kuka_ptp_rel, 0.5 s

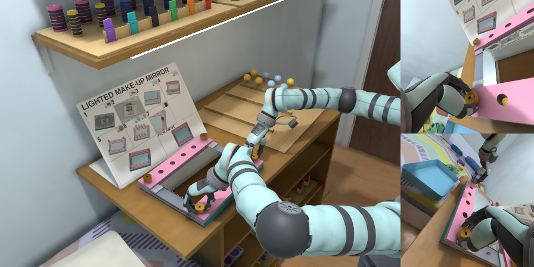R joints 96 36 -54 82 108 -80 13, 606 40 51, 0 -1 -100, 31 95 0, 20, tips 12 24 104, 18 55 105, 4 57 105. L joints 119 82 -100 108 92 -88 119, 616 323 50, -1 0 -100, -81 -59 0, 21, tips 13 -24 104, 17 -59 105, 3 -56 104. Torso joints 96. Base. Camera 181 837 754, 53 -64 -56, -79 -61 -5

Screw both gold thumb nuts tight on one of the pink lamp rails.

R: PTP_REL {A1 9.47, A2 0.47, A3 -14.27, A4 11.08, A5 -21.02, A6 -11.19, A7 72.80}
R: GRIP(5.5)
L: PTP_REL {A1 -10.26, A2 9.33, A3 9.05, A4 -4.41, A5 11.50, A6 34.47, A7 -78.93}
L: GRIP(6.4)
L: SET_thumb({thumb_x -0.4, thumb_y -1.0, thumb_z -0.9})
